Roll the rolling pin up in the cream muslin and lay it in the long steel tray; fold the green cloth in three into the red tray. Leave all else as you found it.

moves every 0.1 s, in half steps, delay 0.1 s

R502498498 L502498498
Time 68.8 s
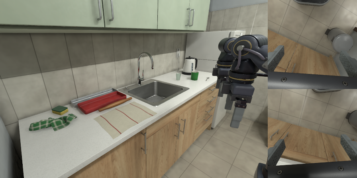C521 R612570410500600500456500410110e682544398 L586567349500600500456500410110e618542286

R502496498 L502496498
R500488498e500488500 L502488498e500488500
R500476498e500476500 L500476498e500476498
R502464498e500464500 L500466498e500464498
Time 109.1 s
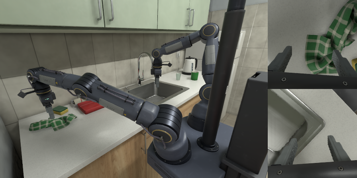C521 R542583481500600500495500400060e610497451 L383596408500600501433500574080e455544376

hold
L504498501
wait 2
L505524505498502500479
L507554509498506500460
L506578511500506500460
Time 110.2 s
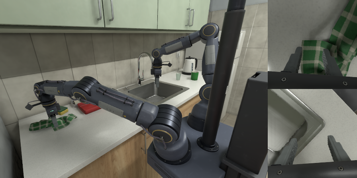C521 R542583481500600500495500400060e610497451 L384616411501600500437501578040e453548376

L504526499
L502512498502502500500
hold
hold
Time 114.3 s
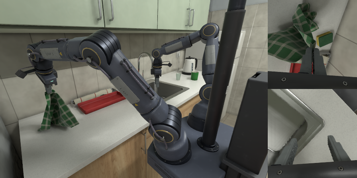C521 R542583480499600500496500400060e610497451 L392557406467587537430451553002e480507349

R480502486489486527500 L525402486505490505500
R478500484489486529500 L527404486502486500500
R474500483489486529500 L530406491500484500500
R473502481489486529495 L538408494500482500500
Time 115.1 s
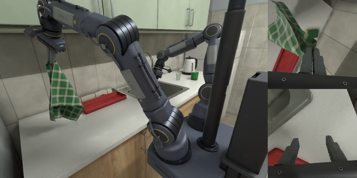C521 R531584474463591481519487403052e616498452 L408520404456585529421448531002e493499346

R473500479489486529500 L587470535500464500500
R473500479489486527500 L589482540500466500500
R475500481491486527500 L590494542500466500500
R473498481491486529496 L590500544500466500500
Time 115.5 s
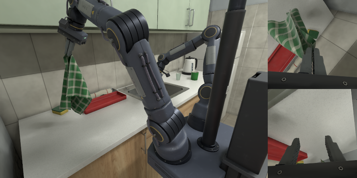C521 R525584470449580470532485407049e616500455 L425515412450585517415448511002e499496345

R473498479489486529500 L590506544502464500500
R475498479489486527500 L588512544502464498500
R475498479489486527500 L584520543500466498500
R475498479489484529496 L584528541500466498500
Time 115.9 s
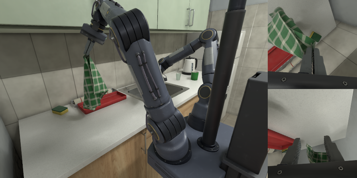C521 R519584466438566458545486412045e616503462 L444517421447585504415448488002e501495350

R477498480489486529500 L579538538500466500500
R477498480489486527500 L577548538500466500500
R477498480489486527500 L566554532500472498500
R479498482489486527496 L554556526500478498500
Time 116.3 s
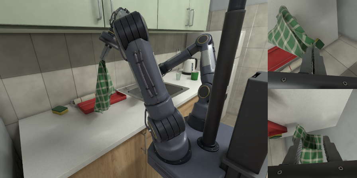C521 R513584462431549446556490418041e616510471 L461526430447585491421447469002e501495359

R483496483489486529500 L541552519500482498500
R484494485491486529500 L534546514502484500500
R488494488491486529500 L525538510502490500500
R492494488490486525500 L517528507
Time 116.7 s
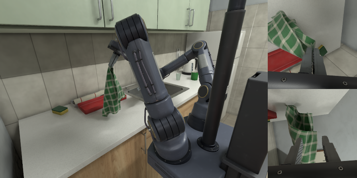C521 R510584459429533437565495424037e615521481 L468535434449585485425448460002e502496365

R495496491493492515500 L510514502
hold
R501498496
R500498498500500500500 L500498498
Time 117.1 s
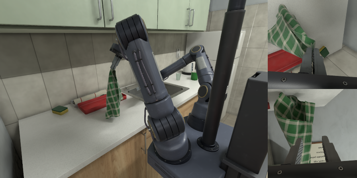C521 R509583458430521432570500428037e614527487 L471539435449585485425448459002e502496366

hold
hold
hold
hold
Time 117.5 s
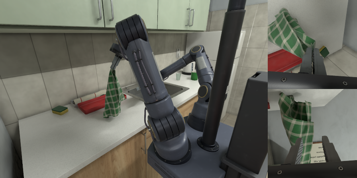C521 R509583458430521432570500428037e614528487 L471539435450585485425448459002e502496366

hold
hold
hold
hold
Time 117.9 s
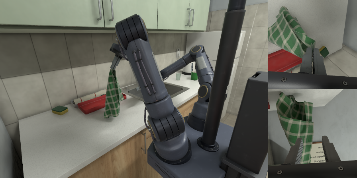C521 R509583458430521432570500428037e614528487 L471539435449585485425448459002e502496366

hold
hold
hold
hold
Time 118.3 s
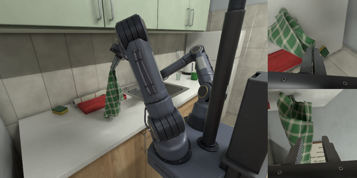C521 R509583458430521432570500428037e614528487 L471539435450585485425448459002e502496366

hold
hold
hold
hold
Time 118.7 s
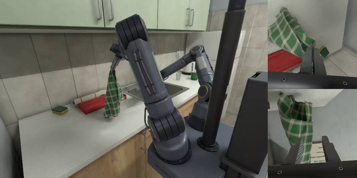C521 R509583458430521432570500428037e614528487 L471539435450585485425448459002e502496366

hold
hold
hold
hold
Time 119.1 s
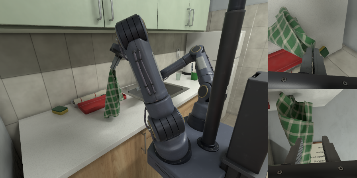C521 R509583458430521432570500428037e614528487 L471539435450585485425448459002e502496366

hold
hold
hold
hold
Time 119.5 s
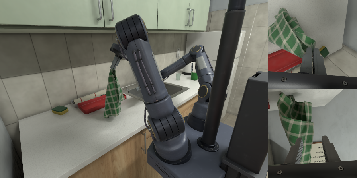C521 R509583458430521432570500428037e614528487 L471539435450585485425448459002e502496366

hold
hold
hold
hold
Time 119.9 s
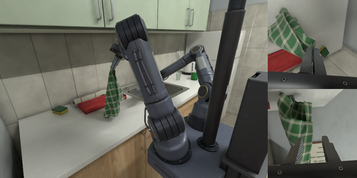C521 R509583458430521432570500428037e614528487 L471539435450585485425448459002e502496366

hold
hold
hold
hold
L501474496506484501500
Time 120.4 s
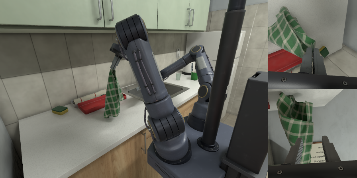C521 R509583458430521432570500428037e614528487 L471539435450585485425448459002e502496366

L503450496512470502500
L502440498514466500500
L500444498512466502500
L501462496514466502500
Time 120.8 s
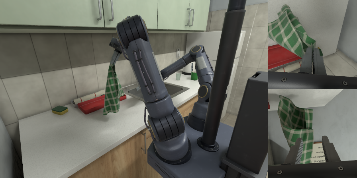C521 R509583458430521432570500428037e614528487 L471531435452586482434451443002e503496369

L503486496514466502500
L503496496514466502500
L502498498514466500500
L502500498514466500500
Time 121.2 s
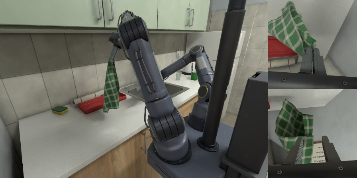C521 R509583458430521432570500428037e614528487 L471526435455587479449456426002e503497372

L501500496514464500500
L503498496514466502500e511498508
L503496496516466503500
L503498496514466502500e515498509
